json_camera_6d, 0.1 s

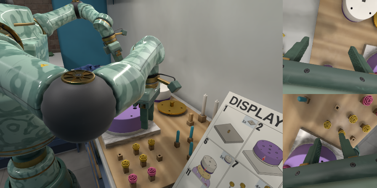R 19 83 571, 1 91 41, -36 39 -85, 41. L -107 -153 943, 32 80 50, 40 37 -84, 91. Base. Camera 431, -1 -91 -40
{"right": {"position": [0.019, 0.083, 0.571], "rotation": [0.935, 0.133, -0.330, -0.355, 0.388, -0.850], "gripper": 0.041}, "left": {"position": [-0.107, -0.153, 0.943], "rotation": [0.858, -0.472, 0.204, 0.401, 0.365, -0.840], "gripper": 0.091}, "base": [0.000, 0.000, 0.000]}

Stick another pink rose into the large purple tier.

{"right": {"position": [0.023, 0.121, 0.531], "rotation": [0.934, 0.134, -0.330, -0.356, 0.383, -0.853], "gripper": 0.041}, "left": {"position": [-0.107, -0.153, 0.943], "rotation": [0.858, -0.472, 0.205, 0.402, 0.366, -0.839], "gripper": 0.091}, "base": [0.000, 0.000, 0.000]}
